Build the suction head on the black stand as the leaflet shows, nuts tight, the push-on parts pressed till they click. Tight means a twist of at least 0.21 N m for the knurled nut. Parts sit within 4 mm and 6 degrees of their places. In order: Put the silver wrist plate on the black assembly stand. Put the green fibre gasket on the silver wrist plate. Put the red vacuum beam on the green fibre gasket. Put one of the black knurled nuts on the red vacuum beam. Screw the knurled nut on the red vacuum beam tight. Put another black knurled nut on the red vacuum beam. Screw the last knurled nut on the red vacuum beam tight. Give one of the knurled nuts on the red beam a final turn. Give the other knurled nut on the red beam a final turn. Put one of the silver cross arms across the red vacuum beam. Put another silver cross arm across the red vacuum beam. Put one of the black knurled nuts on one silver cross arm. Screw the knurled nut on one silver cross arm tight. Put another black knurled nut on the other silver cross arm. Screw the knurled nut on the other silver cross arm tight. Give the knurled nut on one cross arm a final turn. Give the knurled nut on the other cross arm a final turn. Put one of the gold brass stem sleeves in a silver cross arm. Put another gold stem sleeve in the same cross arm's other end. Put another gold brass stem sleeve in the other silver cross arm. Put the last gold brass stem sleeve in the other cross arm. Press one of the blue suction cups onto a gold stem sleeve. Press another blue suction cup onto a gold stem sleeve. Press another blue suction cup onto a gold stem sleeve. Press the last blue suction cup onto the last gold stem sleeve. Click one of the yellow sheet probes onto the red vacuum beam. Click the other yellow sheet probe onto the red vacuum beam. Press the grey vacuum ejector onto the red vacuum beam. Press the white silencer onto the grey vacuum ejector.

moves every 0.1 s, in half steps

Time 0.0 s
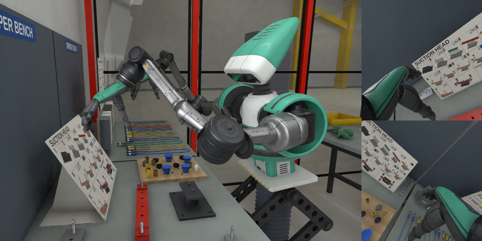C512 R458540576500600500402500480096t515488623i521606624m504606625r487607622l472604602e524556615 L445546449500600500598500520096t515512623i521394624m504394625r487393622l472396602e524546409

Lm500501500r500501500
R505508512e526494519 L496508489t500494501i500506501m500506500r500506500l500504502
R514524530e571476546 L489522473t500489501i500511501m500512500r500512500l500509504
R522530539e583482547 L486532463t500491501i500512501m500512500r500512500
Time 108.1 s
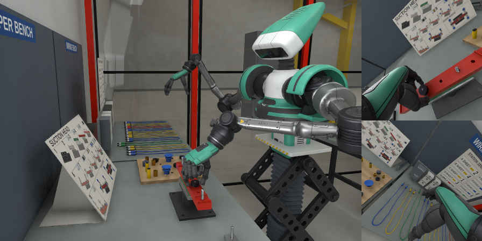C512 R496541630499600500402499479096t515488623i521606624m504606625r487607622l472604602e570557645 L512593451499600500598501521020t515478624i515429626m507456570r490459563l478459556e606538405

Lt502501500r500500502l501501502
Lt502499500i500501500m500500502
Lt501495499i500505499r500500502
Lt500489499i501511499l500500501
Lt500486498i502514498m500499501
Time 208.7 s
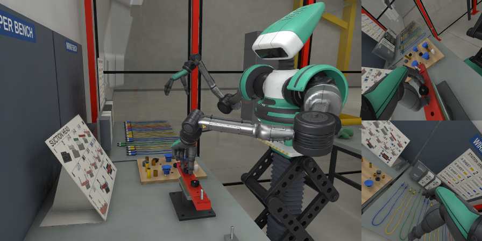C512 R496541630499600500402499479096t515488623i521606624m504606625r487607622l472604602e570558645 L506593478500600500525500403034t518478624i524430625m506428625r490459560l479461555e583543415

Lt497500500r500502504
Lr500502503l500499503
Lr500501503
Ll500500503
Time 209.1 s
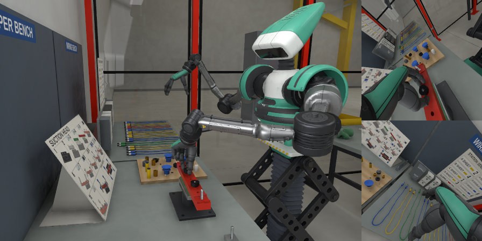C512 R496541630499600500402499479096t515488623i521606624m504606625r487607622l472604602e570558645 L506593478500600500525500403034t515478624i524429625m506428625r490461564l478460558e583543415

Lr500499501
L501496498t500498500i500502500m500502500r500499502
L501476496t500497500i500501500m500501500r500499501
L505456488t501489498i499505499m500505499r500499499l501500498e505478491
L512452473500488500500t500499500i500501500m500501500r500500501l501500500
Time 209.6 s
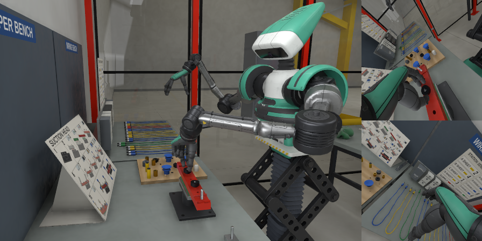C512 R495541630499600500402499479096t515488623i521606624m504606625r487607622l472604602e570558645 L507588477500600500525500403028t516473624i524431625m506431625r490460565l479461559e584541414

L520460457498472499500t500493499i500504500m500504499r500500499l500500499
L525468448500464500500t499505501i500498501m500499501r500500501l500500501
L526472443500462500500
L526478443500462500500i500498500
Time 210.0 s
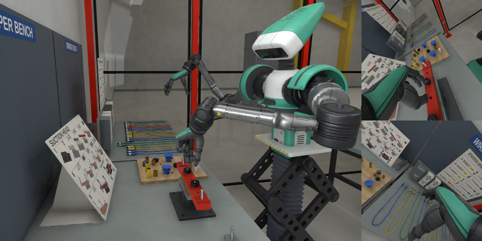C512 R496540630499600500402499479096t515488623i521606624m504606625r487607622l472604602e570558645 L511581467500600500547500412027t515474624i523431626m506432625r490460566l479461559e595536408

L524480445500462500500
L524484445500462500500
L526486443500462500500
L526488443500460500500
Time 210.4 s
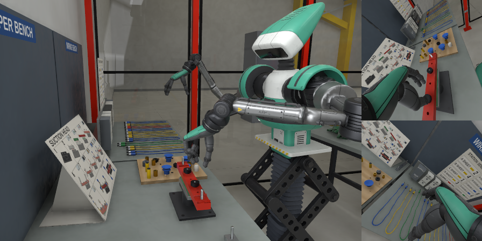C512 R496541630499600500402499479096t515488623i521606624m504606625r487607622l472604602e570558645 L516577455500600500570500428030t515476624i523431625m506431625r490460566l479461559e609531404

L527488442500460500500
L527492442500462500500
L524496442500462500500
L524498442501462498500
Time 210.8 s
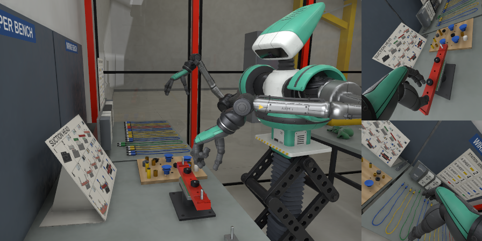C512 R496541630499600500402499479096t515488623i521606624m504606625r487607622l472604602e570558645 L521576442499600500587501451030t515476624i523431625m506431625r490460566l479461559e622526403

L525502441501462498500
L525506441500462500500
L526512443500460500500
L524518445500460500500
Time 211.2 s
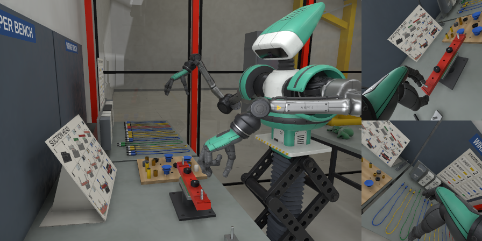C512 R496541630499600500402499479096t515488623i521606624m504606625r487607622l472604602e570558645 L527577430500600501598500478030t515476624i523431625m506431625r490460566l479461559e632522404

L525524448498462499500
L523530449498462499500e528494507
L520536454499462502500
L516544461499460502500
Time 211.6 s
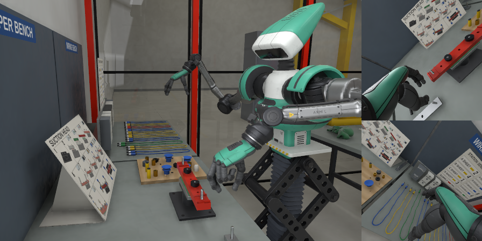C512 R496541630499600500402499479096t515488623i521606624m504606625r487607622l472604602e570558645 L531583419500600500600500506030t515476624i523431625m506431625r490460566l479461559e638520406

L514552467500460500500
L510558475500462500500
L508562481500464500500
L505558488498476499500
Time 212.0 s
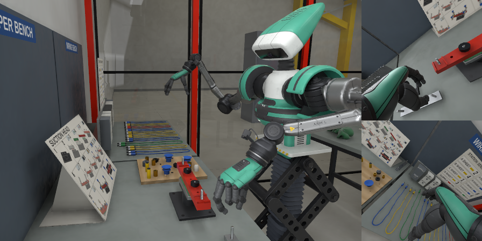C512 R496540630499600500402499479096t515488623i521606624m504606625r487607622l472604602e570558645 L534595414500600500594500533030t515476624i523431625m506431625r490460566l479461559e637521406

L502550494498490499500
L501530498
hold
hold
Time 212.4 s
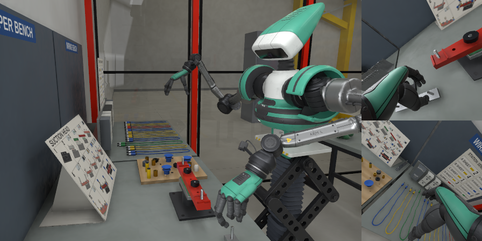C512 R495541630499600500402499479096t515488623i521606624m504606625r487607622l472604602e570558645 L534602413500600500593500537030t515476624i523431625m506431625r490460566l479461559e635523405

hold
hold
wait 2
L503512503500498500500
L506524505
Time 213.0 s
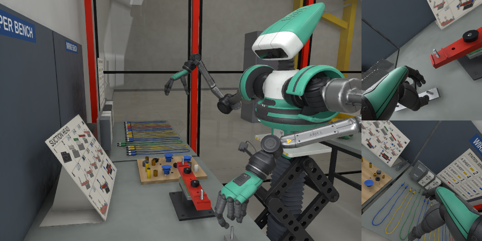C512 R496541630499600500402499479096t515488623i521606624m504606625r487607622l472604602e570558645 L534604413500600500592500538030t515476624i523431625m506431625r490460566l479461559e635523405

L506534505
L502534501
L500534500
L500530500
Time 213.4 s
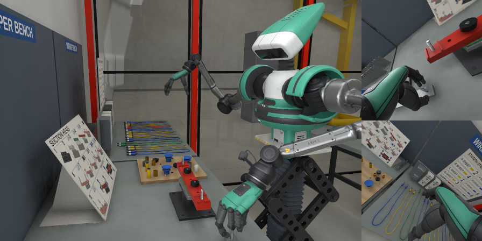C512 R496541630499600500402499479096t515488623i521606624m504606625r487607622l472604602e570558645 L535611414500600500592500538030t515476624i523431625m506431625r490460566l479461559e633525404

L500518500
hold
hold
hold
Lt500495500i500504500m500505500
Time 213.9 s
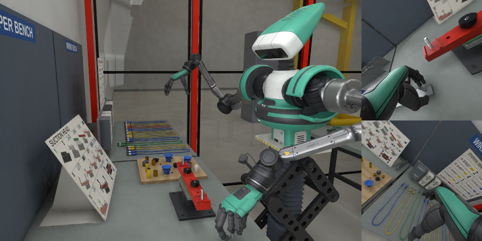C512 R496541630499600500402499479096t515488623i521606624m504606625r487607622l472604602e570558645 L535612414500600500592500538029t515476624i523431625m506431626r490460566l479461559e632525404

hold
Lt500495500i500504500m500506500
Lt500496500i500505500m500506500
Lt500497500m500506500
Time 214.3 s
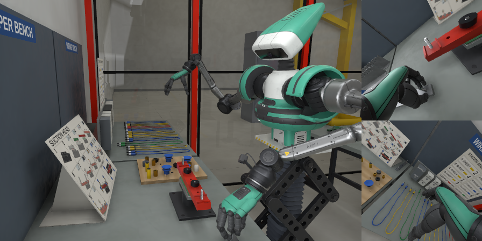C512 R496541630499600500402499479096t515488623i521606624m504606625r487607622l472604602e570558645 L535612414500600500592500538016t515469624i524437625m506439626r490460566l479461559e632525404

Lt500497500i500505500m500506500
Lt500496500i500505500m500506500
Lt500496500i500505500m500506500
Lt500496500i500505500m500506499
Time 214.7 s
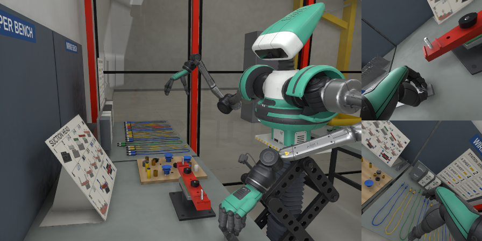C512 R496541630499600500402499479096t515488623i521606624m504606625r487607622l472604602e570558645 L535612414500600500592500538005t515465624i524443625m507447626r490460566l479461559e632525404

Lt500496500i500505500
Lt500496500i500505500
Lt500498499i500501499
Lt500495498i499502499m499503499r500500498l500500499
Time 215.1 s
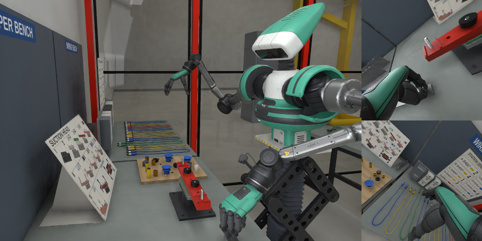C512 R496541630499600500402499479096t515488623i521606624m504606625r487607622l472604602e570558645 L535612414500600500592500538000t515463624i524447625m507448625r490460566l479461559e632525404

Lt500493498m499504498r500500497l500500497
Li499502499l501500497
Lt501493498i499504498m500504498r500500497
Lm500503499r500500497l501499498
Lt500494498l500500498
Lr500500497l500500498
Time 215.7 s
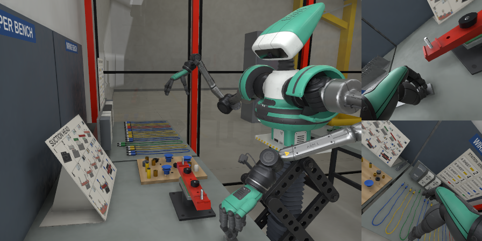C512 R496541630499600500402499479096t515488623i521606624m504606625r487607622l472604602e570558645 L535612414500600500592500538000t515461624i523447625m506452624r490460561l479460555e632525404

L499498504m500501500l500500498
L495498509
L492498519r500499498l500499498
L489498530
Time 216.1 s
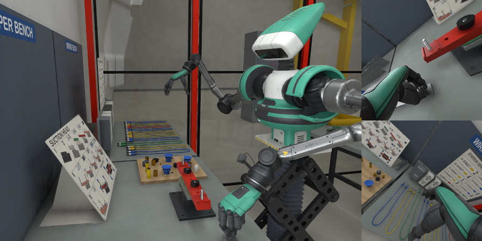C512 R496540630499600500402499479096t515488623i521606624m504606625r487607622l472604602e570558645 L534612415500600500592500538000t515461624i523447625m506451625r490460559l479460553e631526404

L487498538
L487500538i499505499m500502499r499499499l500499499
L489500530
hold
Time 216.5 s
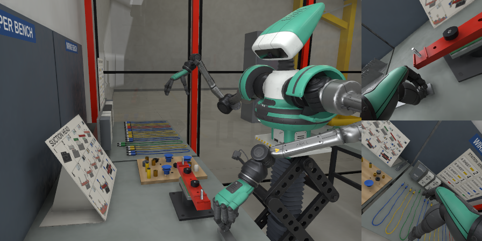C512 R496541630499600500402499479096t515488623i521606624m504606625r487607622l472604602e570558645 L532612423500600500592500538000t515461624i523447625m506452625r490458557l478459551e627528404

L499498504502500501500
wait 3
Lt500497499i500503499m500501500
Lt500501500i500501500m500501500
Li500499500m500499500
L500500500t500501500i500498500m500498500
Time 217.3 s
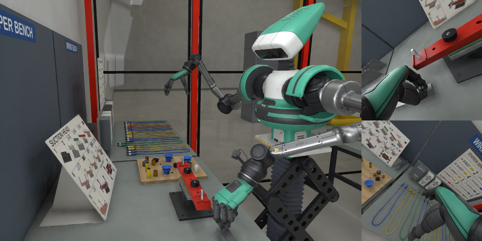C512 R496541630499600500402499479096t515488623i521606624m504606625r487607622l472604602e570558645 L531612423500600500592500538000t515463624i524446626m506452625r490458557l478458551e627528404

Lt500502500i500497500m500497500
Lt500503500i500497500m500496500
Lt500508500i500489500m500485500r500501502l500501501
Lt500509500i499489499m500480500r500501506l501502505
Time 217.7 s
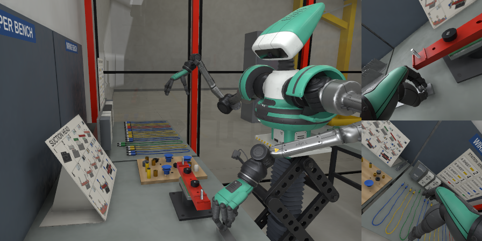C512 R496541630499600500402499479096t515488623i521606624m504606625r487607622l472604602e570558645 L531612423500600500592500538009t515467624i524441626m506445625r490459557l478459551e627528404

Lt500506500m500486500l500501504
Li500497500m500496500l500501502
Lr500500502l500500502
Lr500500502
Li500501500m500501501r500500502
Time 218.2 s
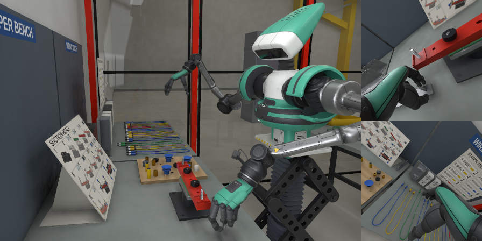C512 R496541630499600500402499479096t515488623i521606624m504606625r487607622l472604602e570558645 L531612423500600500592500538025t515473624i524433625m506433625r490459564l478460557e627528404

Lr500500502l500500502
Lr500500502
hold
Ll501500501
L500486500t500506500i500494500m500494500
L501464498t500511500i500489500m500489500l501501501
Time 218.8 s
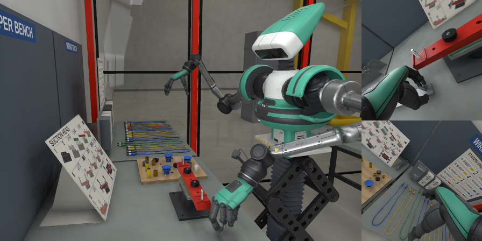C512 R496541630499600500402499479096t515488623i521606624m504606625r487607622l472604602e570558645 L531611423500600500592500538027t515474624i524432625m506432626r490459566l479460559e627528404

L504446485500504500500
L510444459500510500500
L516468433500516500500
L519506414500520500500
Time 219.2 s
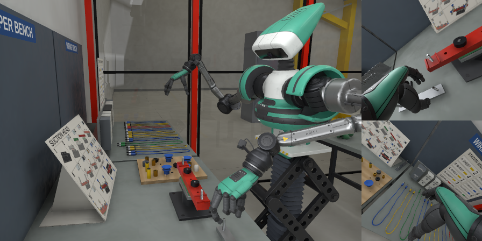C512 R496541630499600500402499479096t515488623i521606624m504606625r487607622l472604602e570558645 L533602418500600500594500534046t515483624i524423625m506423626r490459566l479461560e634523405

L516534420500520500500
L511544442500514500500
L507534469500508500500
L503516490
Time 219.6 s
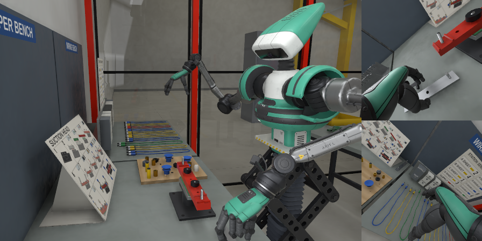C512 R496541630499600500402499479096t515488623i521606624m504606625r487607622l472604602e570558645 L536609403500600501598500522046t515484624i524423625m506422626r490459566l479461560e635522405

hold
L500500500
hold
hold
hold
